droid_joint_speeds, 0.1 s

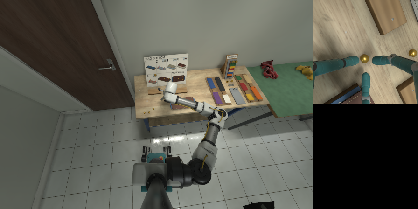R joints 83 38 -78 114 66 -89 123, 644 -87 885, 31 6 -95, 63 -76 16, 26, tips 0 -20 200, 16 10 200, -17 10 200. Torso joints 277. Base. Camera 126 -7 1780, 44 1 -90, 1 -100 0

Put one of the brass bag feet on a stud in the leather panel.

[0.07, -0.32, 0.02, -0.71, 0.48, -0.23, -0.35, 0.85, 0.000, 0.000, 0.000, 0.000, 0.000, 0.000, 0.000, 0.000, 0.000, 0.000, 0.000, 0.000, 0.00]
